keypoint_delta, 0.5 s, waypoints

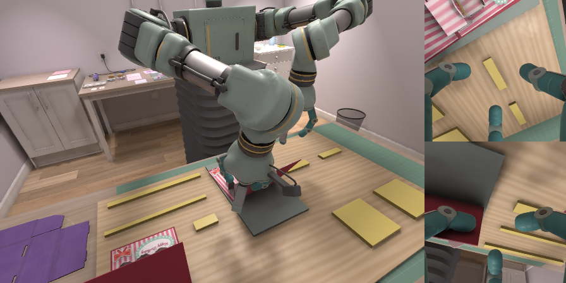R 41 343 337, -13 96 24, -97 -7 -23, 48, tips 0 -32 133, 28 16 133, -28 16 133. L 199 309 525, -5 99 10, -47 -11 88, 64, tips 0 40 146, 35 -20 147, -35 -20 147. Base. Camera 459, -3 53 85, 100 6 0

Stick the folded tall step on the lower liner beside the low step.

R500499500496500499505501502t500500500i500500500m501500500 L549490526502500498498500506t500500500i500500500m500500500 B500500500
